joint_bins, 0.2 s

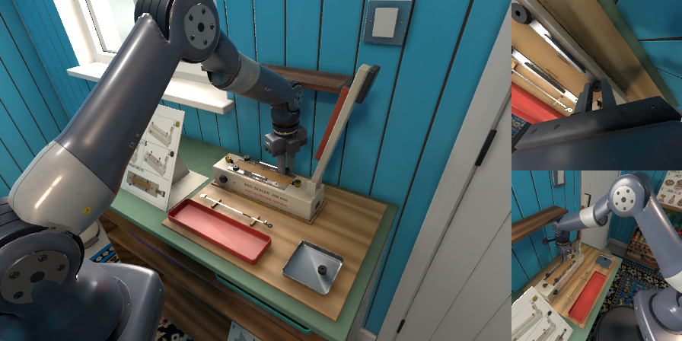R joints 39 61 61 1 56 -70, 518 -363 105, 4 -1 -100, 50 -86 3, 18. Torso joints 584. Base. Camera -168 -311 600, 81 4 -59, 1 -100 -6

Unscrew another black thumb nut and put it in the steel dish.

127 127 130 126 126 46 35 128 128 128 128
